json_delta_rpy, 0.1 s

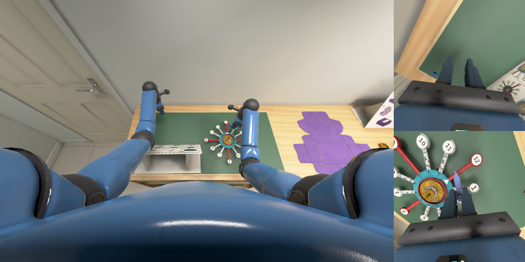R 541 -249 115, 5 13 -99, 90 -43 -1, 15. L 649 247 128, 5 -4 -100, -87 -49 -3, 28. Base. Head 0 62. Camera 95 0 871, 47 0 -88, 0 -100 0

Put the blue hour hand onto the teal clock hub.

{"right": {"position": {"x": -16.6, "y": 10.4, "z": 9.5}, "rotation": {"roll": 1.4, "pitch": -1.0, "yaw": 5.7}, "grip": 0.00}, "left": {"position": {"x": 3.0, "y": 25.1, "z": -5.9}, "rotation": {"roll": -1.4, "pitch": -1.7, "yaw": 10.2}}}
